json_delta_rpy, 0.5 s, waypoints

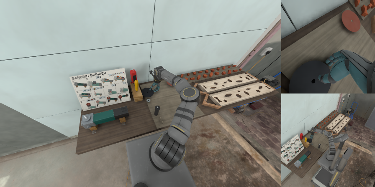R 552 -125 37, -2 58 -81, 2 -81 -58, 40, tips 13 13 105, 18 66 105, 4 66 105. Base. Camera 15 137 675, 63 -17 -76, -27 -96 0

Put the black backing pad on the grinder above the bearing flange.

{"arm": {"position": {"x": -0.8, "y": 17.6, "z": -6.1}, "rotation": {"roll": -11.7, "pitch": -0.5, "yaw": 0.1}, "grip": 0.49, "thumb": {"thumb_x": 0.1, "thumb_y": 0.1, "thumb_z": 0.0}, "index": {"index_x": 0.0, "index_y": 0.1, "index_z": 0.0}, "middle": {"middle_x": 0.0, "middle_y": -0.6, "middle_z": 0.1}}, "base": {"forward": -0.1, "left": 0.0, "turn_left": 0.0}}
